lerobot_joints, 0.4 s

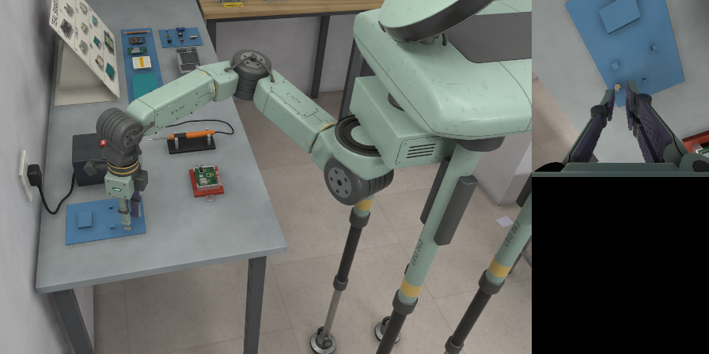R joints 68 100 -85 105 -82 91 62, 713 -129 52, 6 -3 -100, -41 -91 0, 16. Torso joints 591. Base. Camera 661 719 921, -23 -70 -67, -97 25 6
{"j1.pos": 67.7, "j2.pos": 100.1, "j3.pos": -84.9, "j4.pos": 104.6, "j5.pos": -82.1, "j6.pos": 90.7, "j7.pos": 61.9, "grip.pos": 13, "t1.pos": 591.5, "forward.pos": 0.0, "left.pos": 0.0, "turn_left.pos": 0.0}

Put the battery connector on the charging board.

{"j1.pos": 65.8, "j2.pos": 99.3, "j3.pos": -86.5, "j4.pos": 101.4, "j5.pos": -80.4, "j6.pos": 91.5, "j7.pos": 65.7, "grip.pos": 13, "t1.pos": 591.5, "forward.pos": 0.0, "left.pos": 0.0, "turn_left.pos": 0.0}
